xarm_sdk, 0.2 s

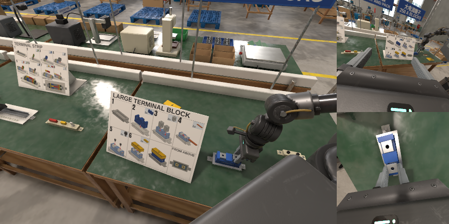R 274 -456 888, 9 11 -99, 73 -68 -1, 25. L 408 408 1172, 43 -90 -10, -90 -44 4, 110. Head -29 46. Camera 121 -39 1509, 61 -33 -72, -48 -88 0
right.set_servo_cartesian([274.4, -456.1, 888.1, -179.5, -7.8, 47.2])
right.set_gripper_position(190)
left.set_servo_cartesian([407.7, 408.5, 1172.0, 156.6, -83.9, -40.8])
left.set_gripper_position(850)
head.move(-28.6, 45.8)

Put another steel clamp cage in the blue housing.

right.set_servo_cartesian([274.0, -455.7, 882.9, -179.5, -7.9, 47.3])
right.set_gripper_position(105)
left.set_servo_cartesian([407.6, 408.4, 1172.1, 156.6, -83.9, -40.8])
head.move(-28.5, 45.7)
